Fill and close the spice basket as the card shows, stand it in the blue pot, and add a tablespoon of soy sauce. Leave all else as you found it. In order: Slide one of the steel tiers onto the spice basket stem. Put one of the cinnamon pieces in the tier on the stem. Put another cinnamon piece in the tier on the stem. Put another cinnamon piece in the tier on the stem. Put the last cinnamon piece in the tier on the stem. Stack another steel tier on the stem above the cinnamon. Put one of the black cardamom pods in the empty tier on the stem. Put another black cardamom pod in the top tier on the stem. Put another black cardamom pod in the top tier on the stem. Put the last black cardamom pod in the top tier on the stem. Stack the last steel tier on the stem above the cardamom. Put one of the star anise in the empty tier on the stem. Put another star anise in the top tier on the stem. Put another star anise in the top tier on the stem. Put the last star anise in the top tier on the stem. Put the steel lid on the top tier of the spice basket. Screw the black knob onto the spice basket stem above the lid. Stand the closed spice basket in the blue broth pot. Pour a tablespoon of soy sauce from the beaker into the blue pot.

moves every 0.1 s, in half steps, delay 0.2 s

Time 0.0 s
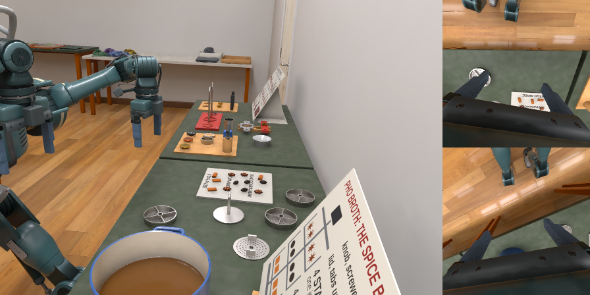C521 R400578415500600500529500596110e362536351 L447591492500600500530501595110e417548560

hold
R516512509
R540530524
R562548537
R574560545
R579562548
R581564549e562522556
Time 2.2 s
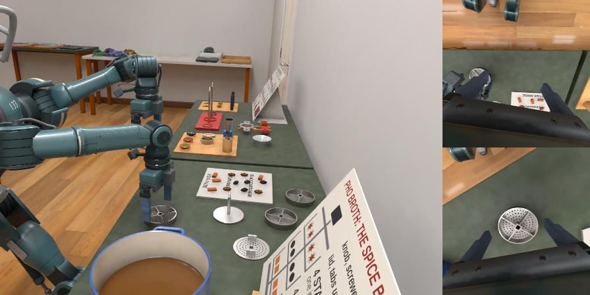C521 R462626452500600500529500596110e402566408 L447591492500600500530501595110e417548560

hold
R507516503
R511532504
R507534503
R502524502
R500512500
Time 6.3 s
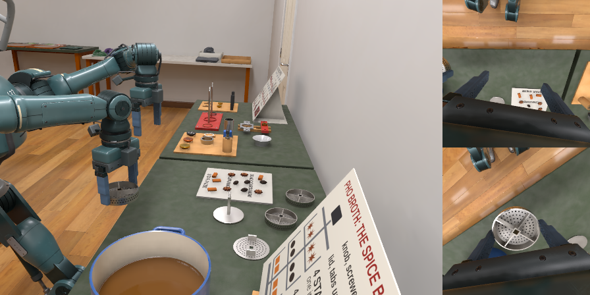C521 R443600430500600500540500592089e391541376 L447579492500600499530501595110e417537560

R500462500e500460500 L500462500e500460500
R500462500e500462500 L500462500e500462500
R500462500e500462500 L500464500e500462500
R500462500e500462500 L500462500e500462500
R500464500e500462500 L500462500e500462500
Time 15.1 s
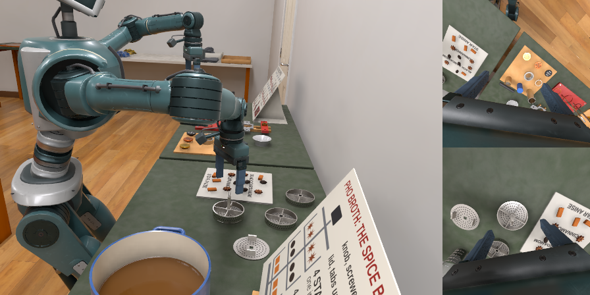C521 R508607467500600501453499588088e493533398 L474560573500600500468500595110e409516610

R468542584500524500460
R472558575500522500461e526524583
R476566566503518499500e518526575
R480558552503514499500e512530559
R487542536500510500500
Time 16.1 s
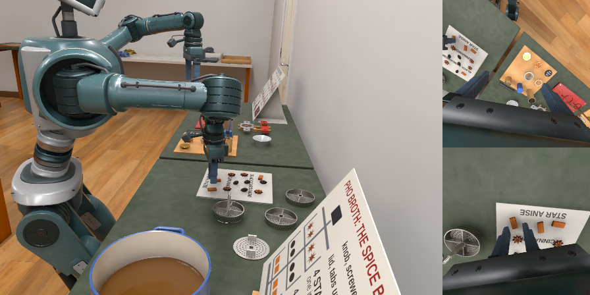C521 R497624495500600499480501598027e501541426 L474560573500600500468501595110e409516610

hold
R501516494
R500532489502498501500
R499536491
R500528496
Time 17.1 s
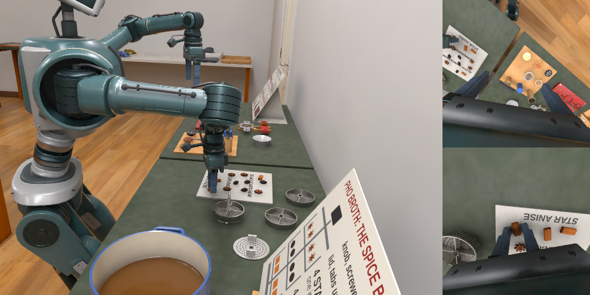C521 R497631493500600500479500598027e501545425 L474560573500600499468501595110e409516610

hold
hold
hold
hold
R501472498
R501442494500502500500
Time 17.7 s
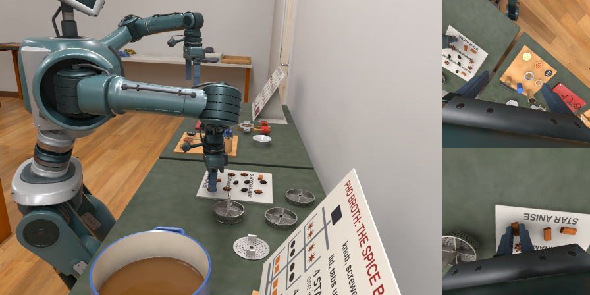C521 R497631493500600500479500598014e501545425 L474560573500600499468501595110e409516610

R504422476500512500500
R508420456500524500500
R511430444500530500500e484458436
R511446437500532500500e479464437
R513464434498534499500
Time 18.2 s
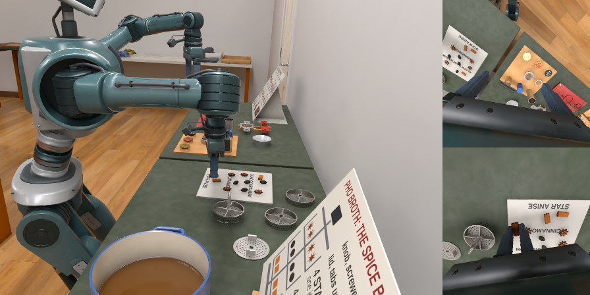C521 R499613485500600501494499600014e499535414 L474560573500600499468501595110e409516610

R513480434498534499500
R514502436499532502500
R515522443500528500500
R516544463498518499500
R515556485
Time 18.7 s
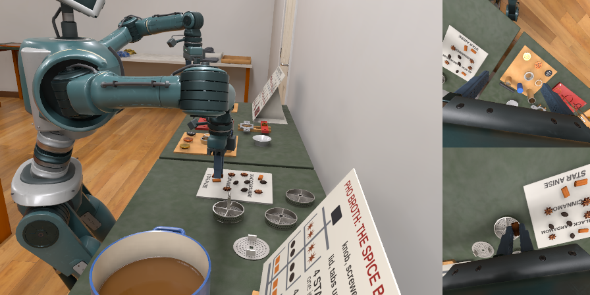C521 R502610469500600500524499597014e493534397 L474559573500600499468501595110e409516610

R515562495
R515558495
R510550496
R508538497
R504520500
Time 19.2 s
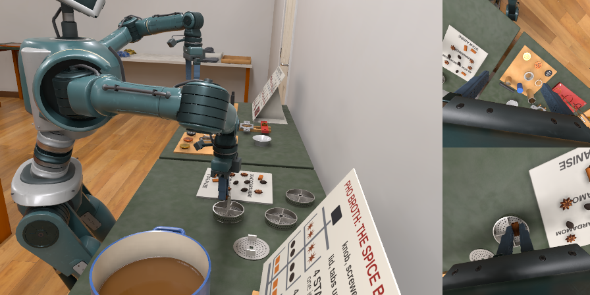C521 R506625466500600500527500596014e494541398 L474559573500600500468501595110e409516610

R502506501
hold
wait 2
R501500498
R501500498502500501510
R501500498502500501509
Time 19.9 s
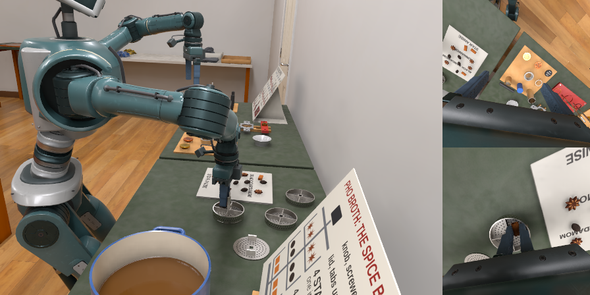C521 R507627466501600500526500596014e494542399 L474560573500600499468501595110e409516610

hold
hold
R499496502
R495472502e499482502
R487444505
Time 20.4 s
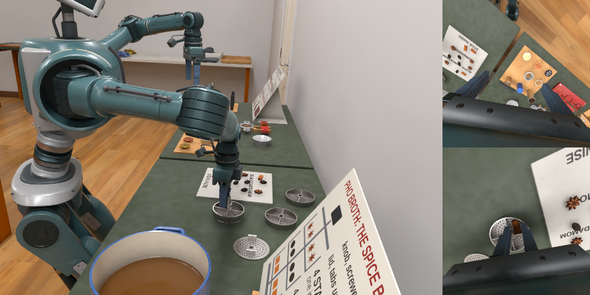C521 R507627466500600500527499596023e494542398 L474560573500600499468501595110e409516610

R480424511
R478418521500496500504
R481444549500486500500
R488482580499478502500
R492512595499474502500e535500595
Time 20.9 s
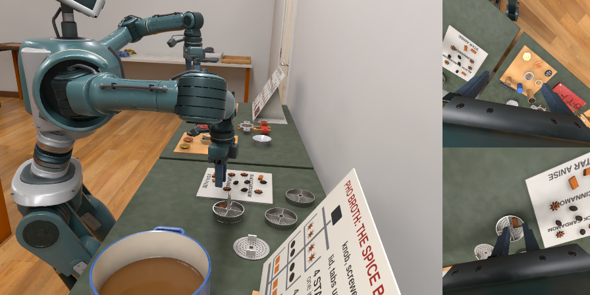C521 R502610471501600501522499598027e494534400 L474559573500600500468500595110e409516610

R496526596500472500500
R498534592500472500500
R497540590502472501500
R496542585502474501500
R496542576500476500500
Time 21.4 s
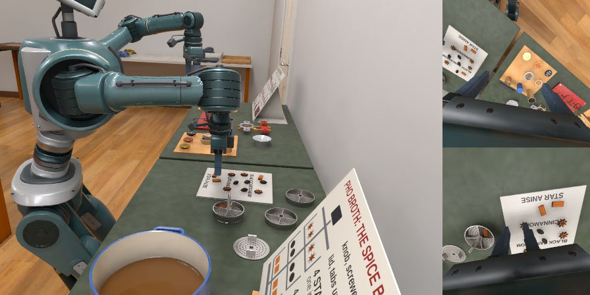C521 R501617496500600500497500600027e501538425 L474560573500600500468500595110e409516610

R496532559500482500500
R499520539503490499500
R501510518503496499500
R500504504
hold
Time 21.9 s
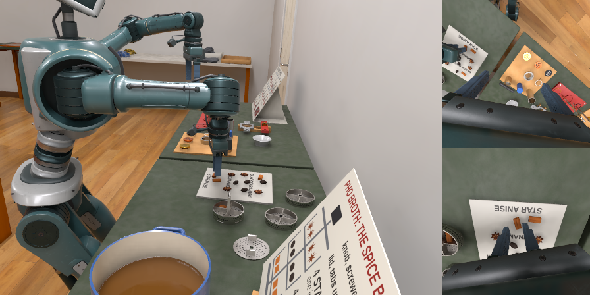C521 R501624510500600500483500599027e501544439 L474560573500600500468500595110e409516610

hold
hold
R500516500
R502532501
R502534501
R500526500
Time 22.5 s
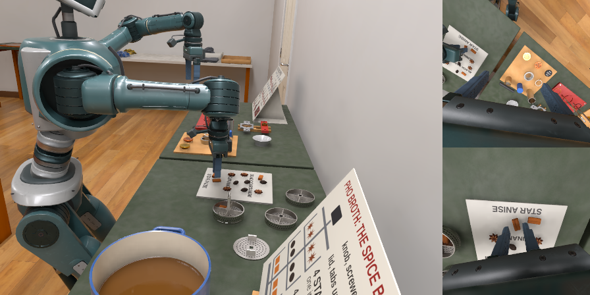C521 R501627510500600500483500599027e501546440 L474560573500600499468501595110e409516610

R500514500
R500504500
hold
R500500500498500499483
hold
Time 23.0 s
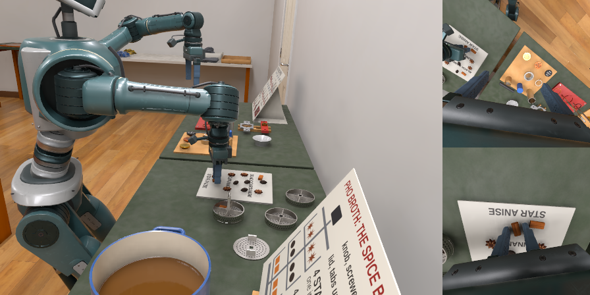C521 R501631510500600500483500599027e501548440 L474560573500600499468501595110e409516610

R500502500500500500500
hold
hold
hold
R499472497
R499444491500502500500
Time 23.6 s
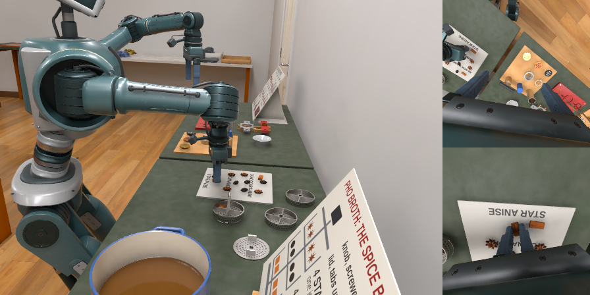C521 R501631510500600500483500599014e501548441 L474560573500600499468501595110e409516610

R501428468500510500500e505450458 Le500500500
R500432439500516500500e501452435
R500442419500520500500e497460416
R499454410499522502500e490466411
R499462406499522502500
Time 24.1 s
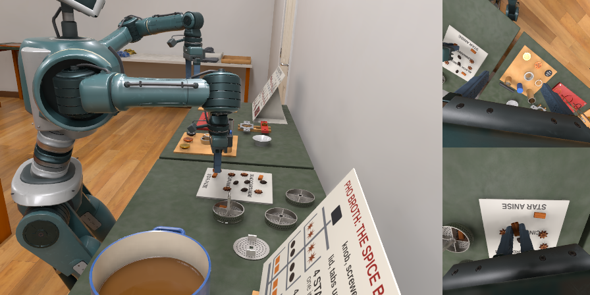C521 R501616501501600500491500600014e501537427 L474559573500600499468501595110e409516610

R499468404498524499500
R499478400498524499500
R500488398499524502500
R501502400499524502500
R502518408498522499500
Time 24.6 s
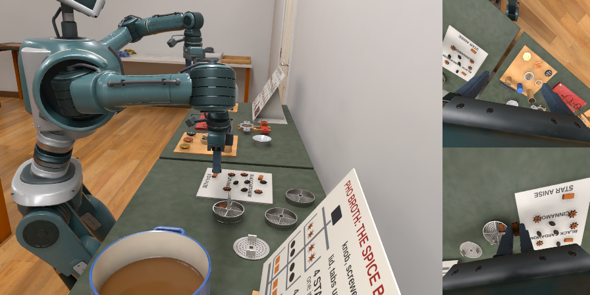C521 R500608475500600500513500599014e494533400 L474559573500600499468501595110e409516610

R508542436498514499500e472516449
R512560466498508499500e493518486
R516566487
R516562494500500500500
R512550497
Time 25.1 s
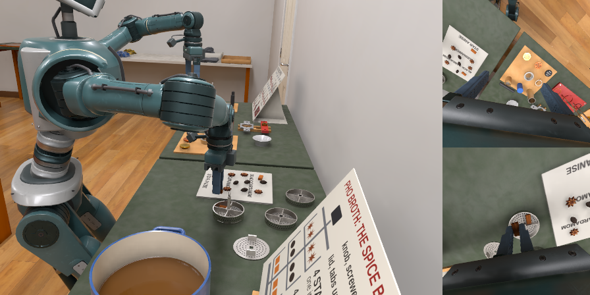C521 R502617458500600500527500596014e489538389 L474560573500600499468501595110e409517610

R510538498
R504520500
hold
R500500500
hold
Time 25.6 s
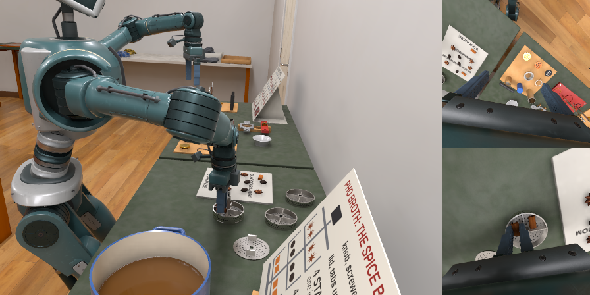C521 R504627457500600500527500596014e490542391 L474560573500600499468501595110e409516610

hold
hold
R500500500500500500510
R500500500500500500509
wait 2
R496484500
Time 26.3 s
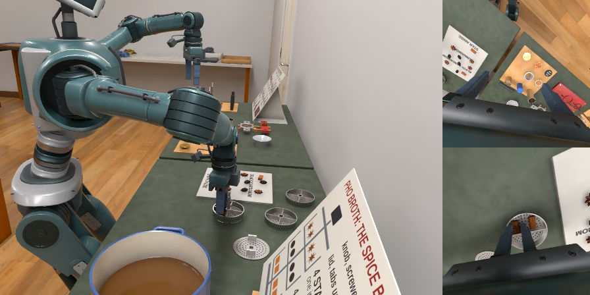C521 R505627457500600500527500596023e490542391 L474560573500600499468501595110e409516610

R490454504
R486426512500504500504
R486410518500508500500e496460500
R501426538500524500500
R529464565500546500500
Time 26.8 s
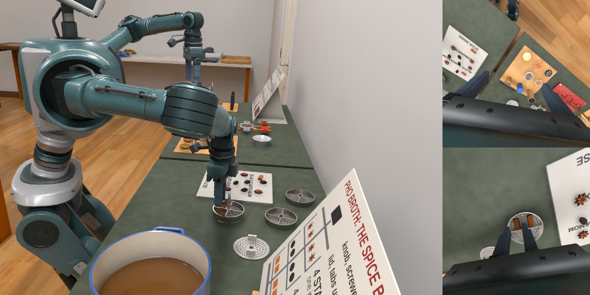C521 R502616459500600500529500596027e488536389 L474560573500600499468501595110e409517610

R547498583499560502500
R555514591502564501500
R556518589502564501500
R556520587501564498500
R556524587501566498500
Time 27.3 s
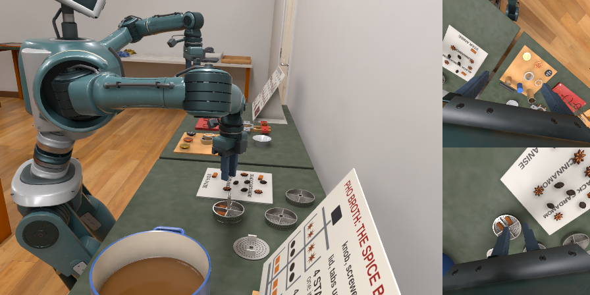C521 R512610478500600500569500573027e498535410 L474560573500600500468500595110e409517610

R556526587501566498500e516516600
R555530584500564500500
R555532584501564498500
R554534584501564498500
R553534579501560498500
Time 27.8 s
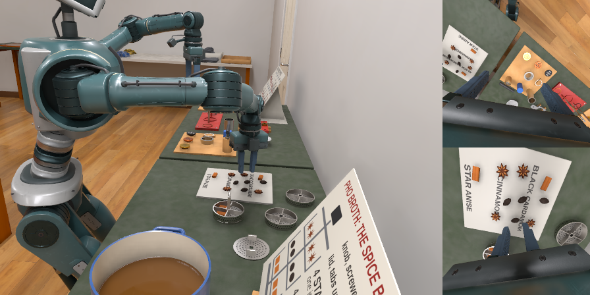C521 R527617501499600499598501520027e502541437 L474559573500600500468500595110e409516610

R544530566501550498500
R532522548501538498500
R521514528501522498500
hold
R504502502500502500500
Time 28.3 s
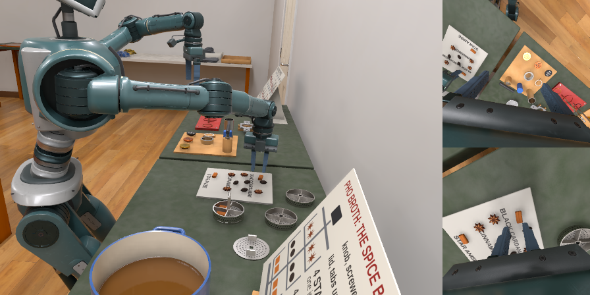C521 R538623519499600500597501475027e496551460 L474560573500600500468500595110e409516610

hold
hold
hold
R503512499499514497500
R506524501499526497500
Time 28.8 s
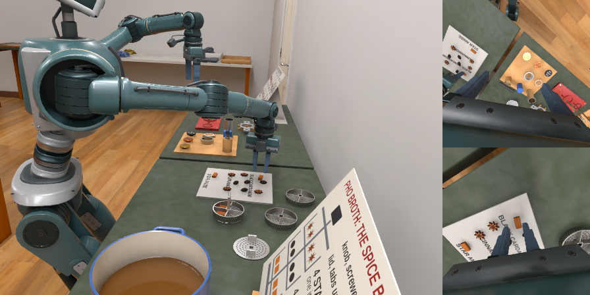C521 R539624519499600500596501473027e496551461 L474560573500600499468501595110e409516610

R504532500500520500500
R502530501500510500500
R502520501
R500508500501502498500
R500500500
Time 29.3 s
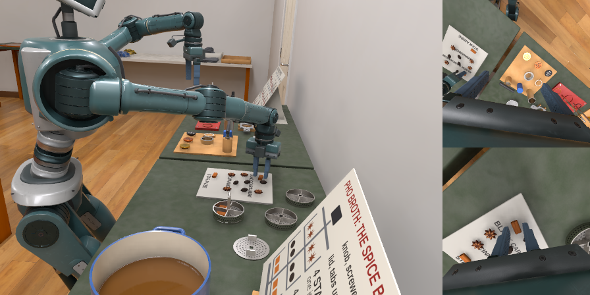C521 R540630519500600500592500460027e494556464 L474560573500600499468501595110e409516610

R500498500500500500483
R500500500
R500502500
hold
hold
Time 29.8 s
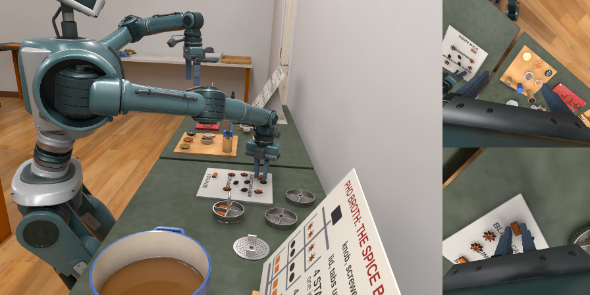C521 R540631519501600500591500459015e494555464 L474560573500600499468501595110e409516610

hold
R499470497
R496440490
R486426466500498500500
R473434441500494500500
R466442421500492500500
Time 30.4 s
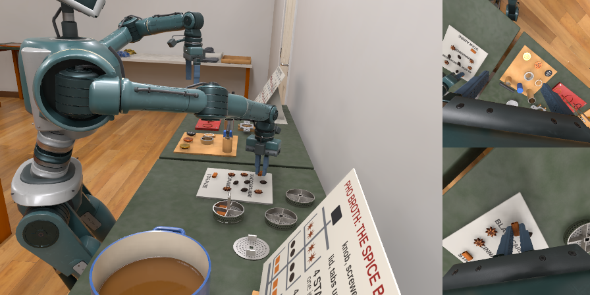C521 R539623518501600500591499460014e498548456 L474560573500600499468501595110e409516610

R461452412499492502500
R460462409499492502500
R459470407499492502500e494462395
R458480404499492502500
R456488403499492502500
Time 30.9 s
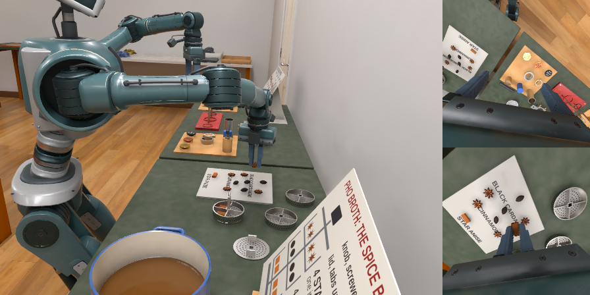C521 R529610496501600500594499466014e501535426 L474560573500600499468501595110e409516610

R456500403499492502500
R459512407499492502500
R469538426
R480560450
R490570472
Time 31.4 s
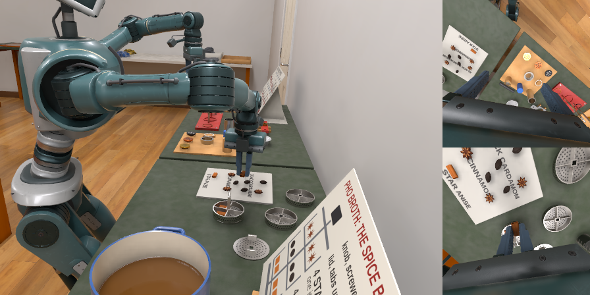C521 R518609471500600501596500473014e495534401 L474559573500600499468501595110e409516610

R494564482e501522498
R497554486
R498540490501498498500
R498522495
R499508497
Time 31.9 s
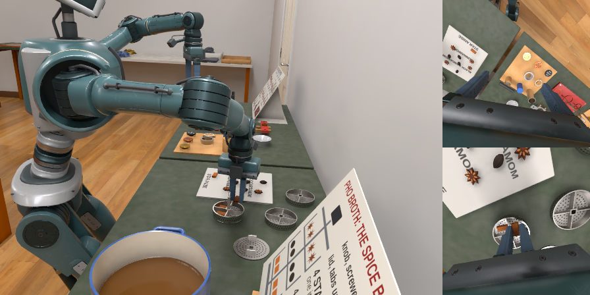C521 R516625464500600500596500473014e494540399 L474560573500600499468501595110e409517610

hold
hold
hold
hold
R499500497497500501510
R499500497497500501509
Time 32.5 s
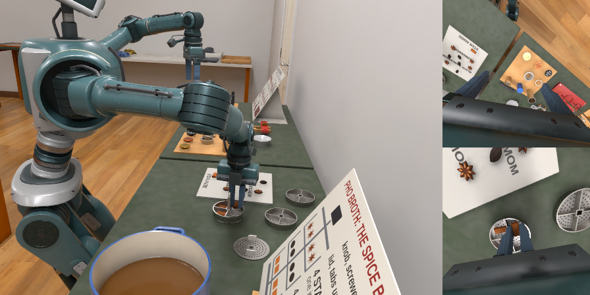C521 R515627464500600501596500474014e494540399 L474560573500600499468501595110e409517610

hold
hold
R499494502
R501472507
R505444515
R507422525
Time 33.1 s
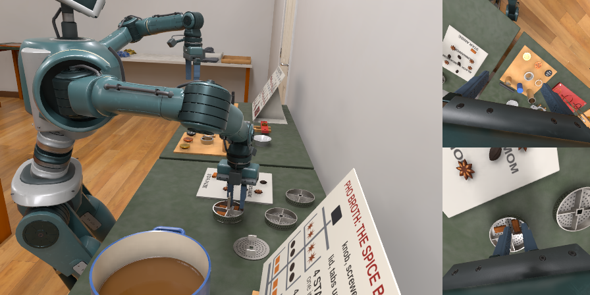C521 R515627463500600499596500474023e494540400 L474560573500600499468501595110e409517610

R503416538503500499504
R492444560e513470540
R478478582500498500500
R473504595
R470518596500496500500
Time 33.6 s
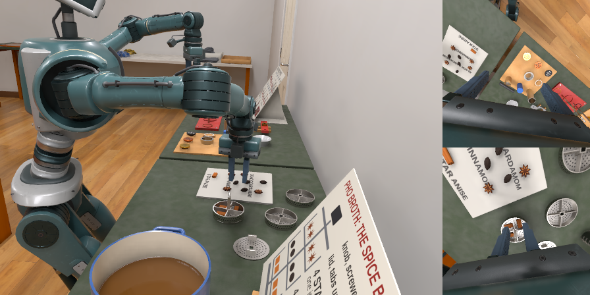C521 R515609474501600500596500474027e497532408 L474559573500600500468500595110e409516610

R469526593
R470528591500498500500
R470532591502498501500
R471536590502496501500e502522588
R471536583e496522585
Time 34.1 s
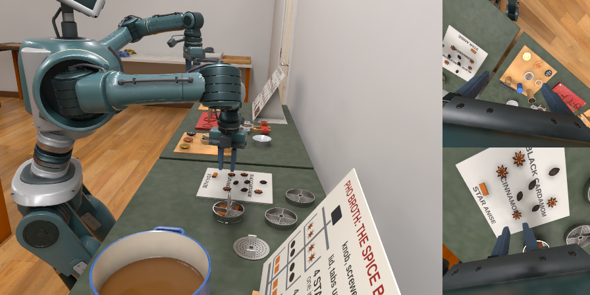C521 R507615500500600499597499476027e501537432 L474560573500600500468500595110e409516610

R472534575500498500500e492524581
R479528559500498500500
R488518538
R494508519
hold
